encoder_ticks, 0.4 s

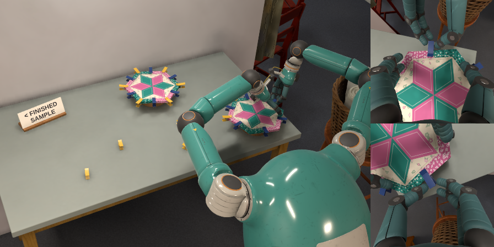R joints 119 84 -81 88 118 -84 53, 555 -290 874, -5 29 -96, 92 -37 -15, 15, tips 0 -16 145, 12 16 146, -12 16 146. L joints 120 23 -64 78 81 -64 91, 540 -230 892, 18 -58 -80, -98 -20 -7, 115, tips 0 67 145, 12 -66 147, -12 -66 147. Torso joints 323. Base. Camera -693 833 2182, 65 -36 -67, -45 -89 5
3401,3007,1126,3048,3389,1090,2648,15,0,-16,145,12,16,146,-12,16,146,3412,2310,1325,2934,2975,1317,3086,115,0,67,145,12,-66,147,-12,-66,147,323,0,0,2048

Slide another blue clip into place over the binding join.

3403,2999,1126,3044,3388,1085,2653,5,0,-10,145,12,10,146,-12,10,146,3412,2310,1325,2934,2975,1317,3086,115,0,66,146,12,-66,146,-12,-65,146,323,0,0,2048
